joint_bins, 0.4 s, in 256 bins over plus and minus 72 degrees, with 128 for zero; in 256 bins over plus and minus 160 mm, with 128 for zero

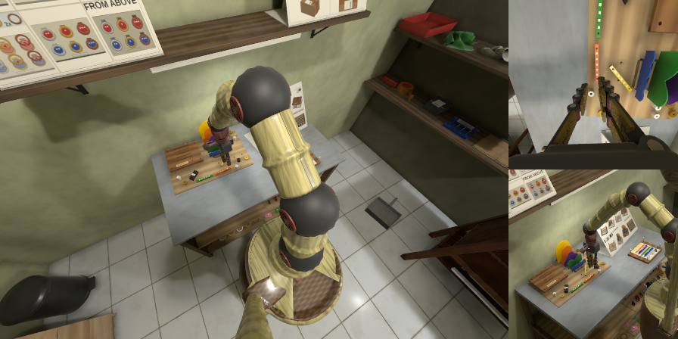R joints -3 14 30 95 -1 41 92, 575 25 107, 0 -1 -100, 100 3 0, 21. Torso joints 191. Base. Camera 38 158 868, 46 -26 -85, -49 -87 0

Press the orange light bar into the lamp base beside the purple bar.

123 133 129 124 127 125 134 41 128 128 128 128
